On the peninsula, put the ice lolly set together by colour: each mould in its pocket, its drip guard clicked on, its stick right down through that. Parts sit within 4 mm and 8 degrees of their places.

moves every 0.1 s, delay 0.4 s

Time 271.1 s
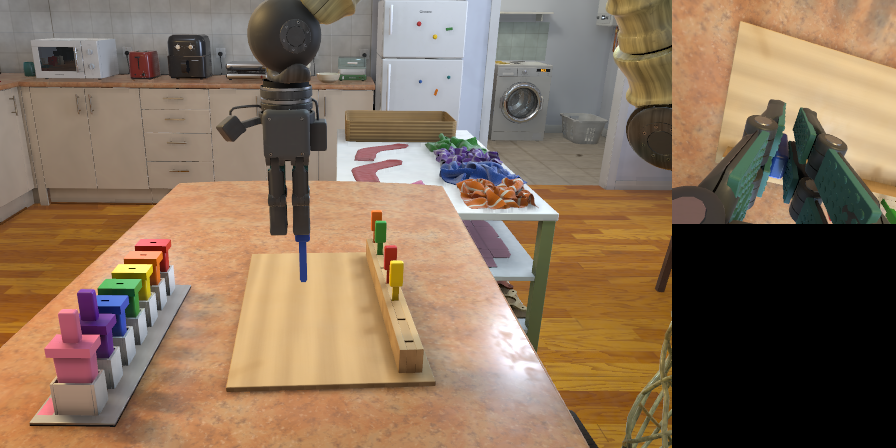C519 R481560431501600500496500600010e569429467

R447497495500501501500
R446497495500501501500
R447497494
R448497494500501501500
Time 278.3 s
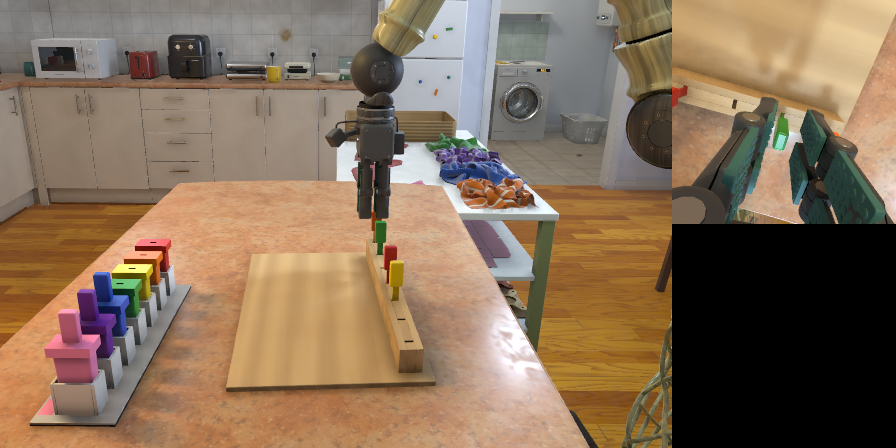C519 R515576495500600500494500600023e584420502

hold
R500510500
R501519499
R501522499
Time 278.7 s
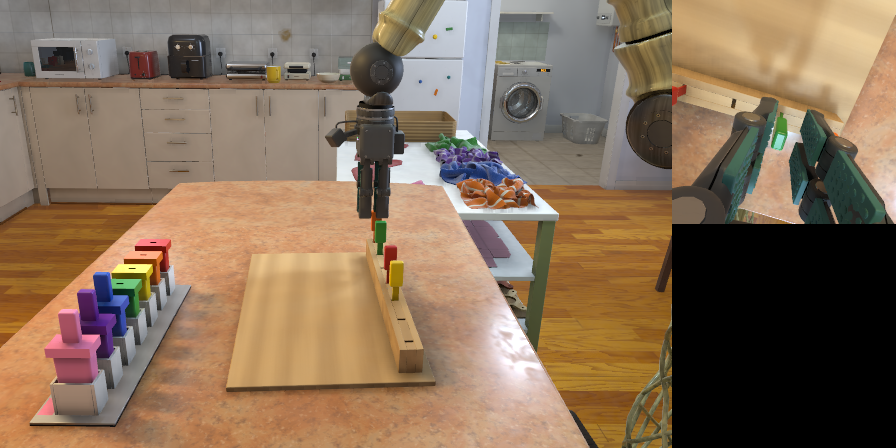C519 R515576495500600500493500600023e584420502

R500519500
R501511500501500500500
hold
hold
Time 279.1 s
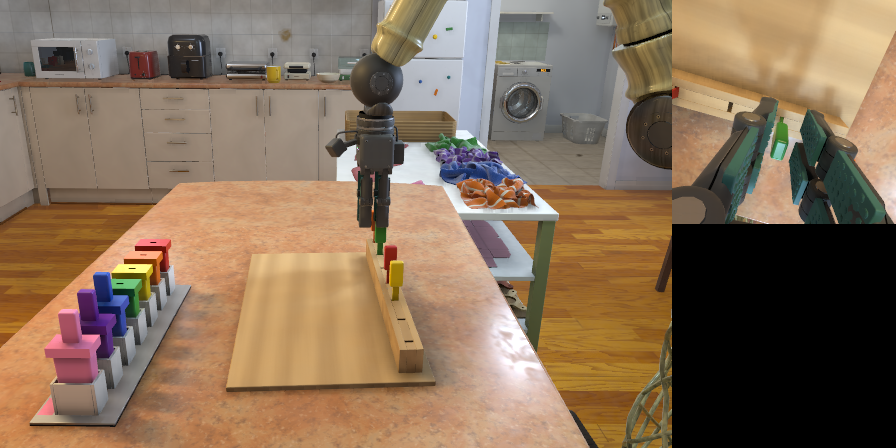C519 R515582495500600500493500600023e580421502

R501499500500500500477
hold
R500500500
hold
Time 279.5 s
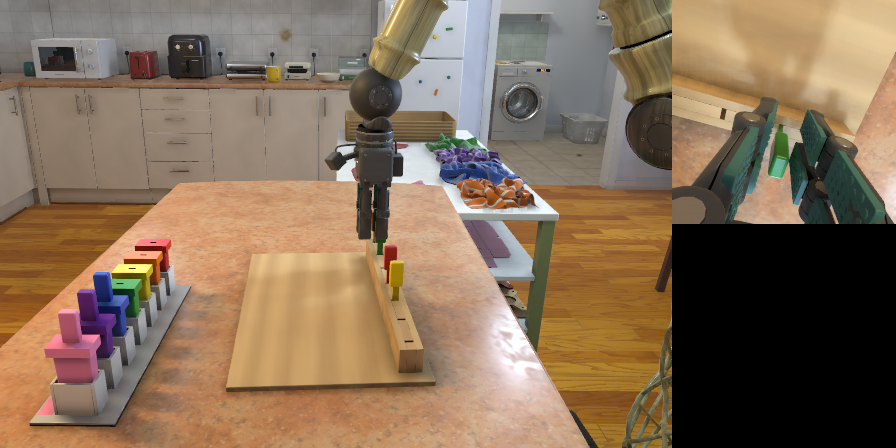C519 R515586495500600500493500600023e576424500

hold
hold
R500486500
R500471500
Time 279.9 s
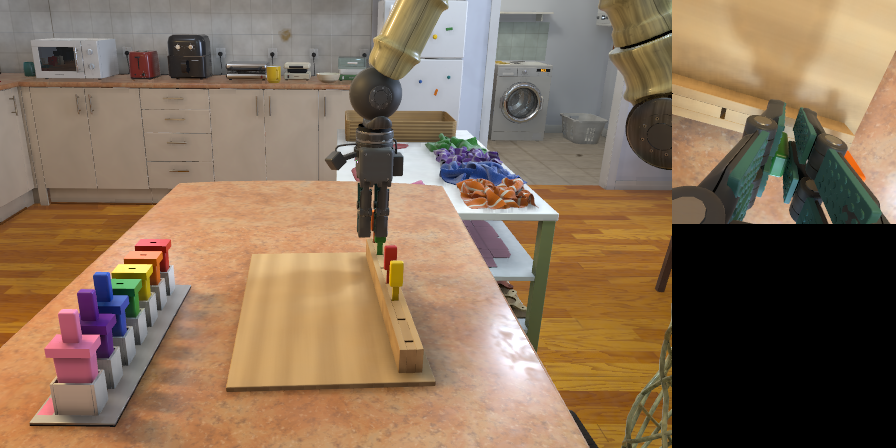C519 R515586495500600500493500600010e576424500

R501458499e535482497
R498452497e536481480
R483461490500501500500e518489460
R467476482e495500458
R456489476500501499500e479509470
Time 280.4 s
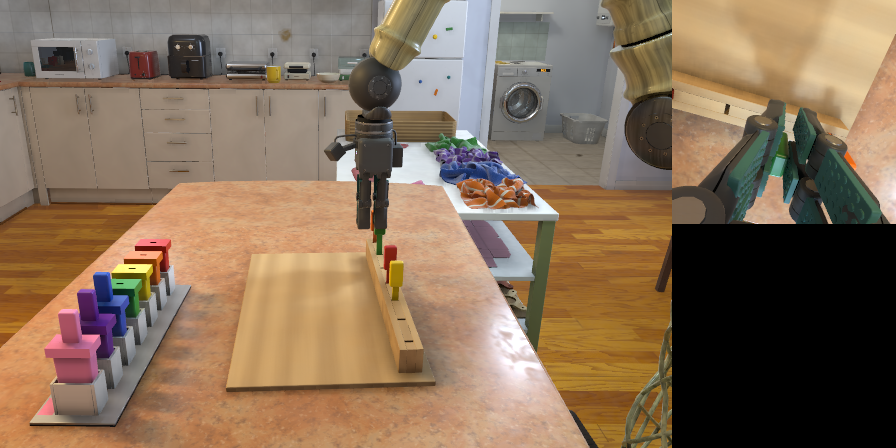C519 R515580495501600500493500600010e581421501

R453495476
R454497476499501501500
R454497475
R453497474500501501500
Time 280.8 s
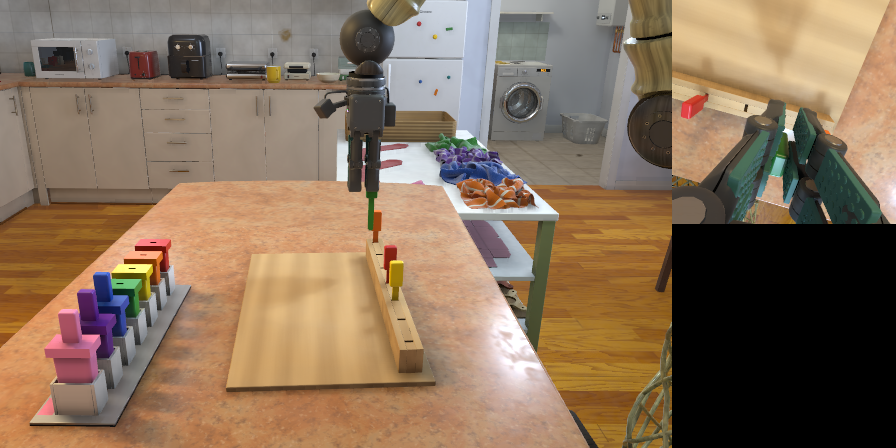C519 R508563491500600500494500600010e589416487

R453497474
R453498475
R454497475499501501500
R454497474
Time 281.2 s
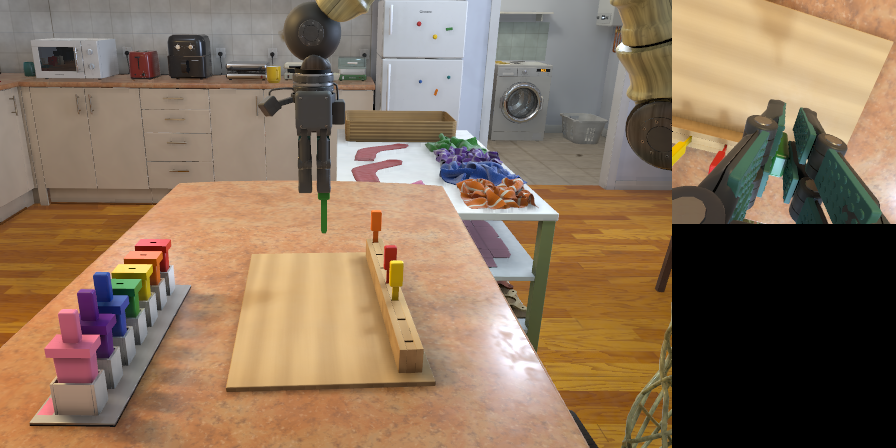C519 R488561480501600500495500600010e577422479

R453497474500501501500
R453497474500501501500
R454497474e471527492
R454497475499501501500e471529494
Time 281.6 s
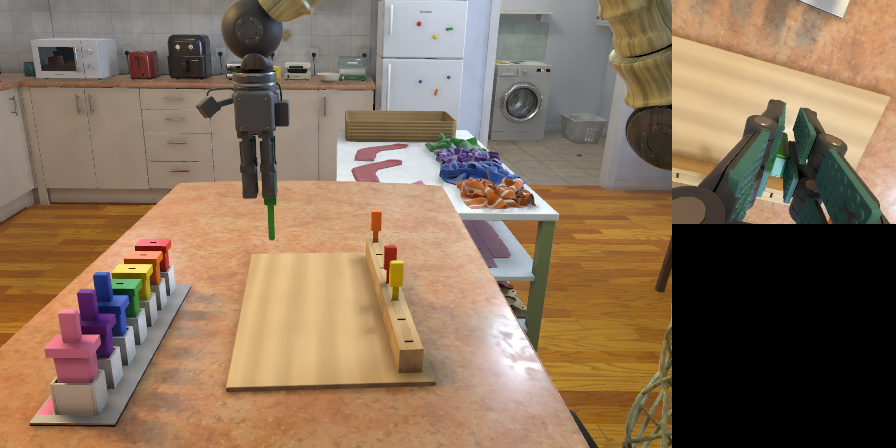C519 R467560468501600500497500600010e564431472

R453497476e471532491
R453497475500501501500e470535488
R454497474500501501500e471538487
R455498474
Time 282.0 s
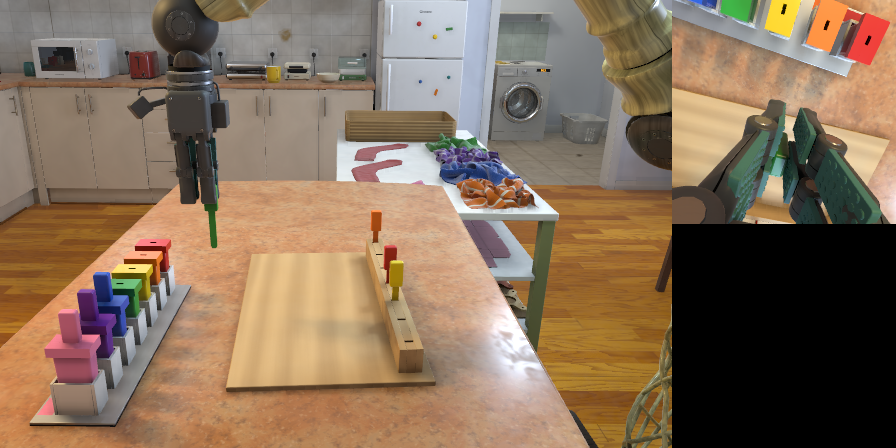C519 R446558456501600500498500600010e551443466

R458500477499501501500
R470508484
R484515492
R495510497
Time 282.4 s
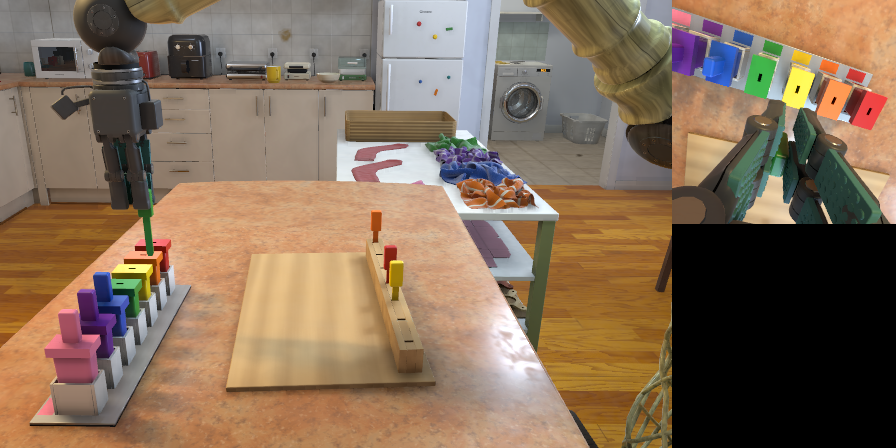C519 R426557445501600500499500600010e538459460

R500502499
hold
hold
R509501500
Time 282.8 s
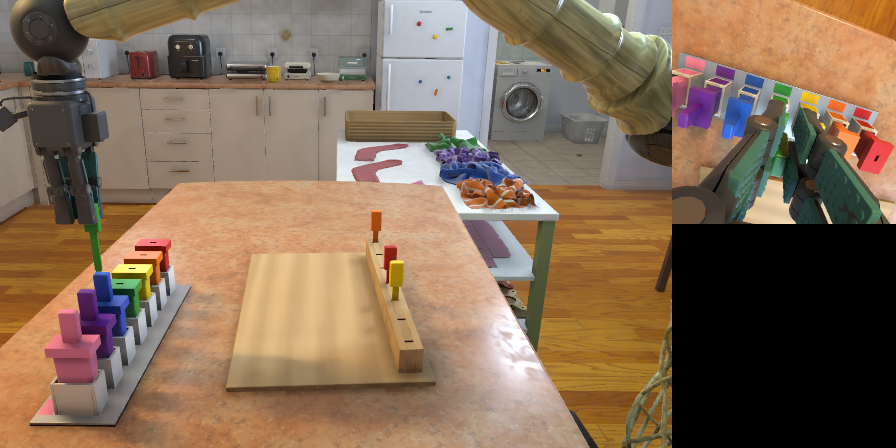C519 R412561437501600499500501600010e528475457

R517503500
R520501499
R518501498
R510503499
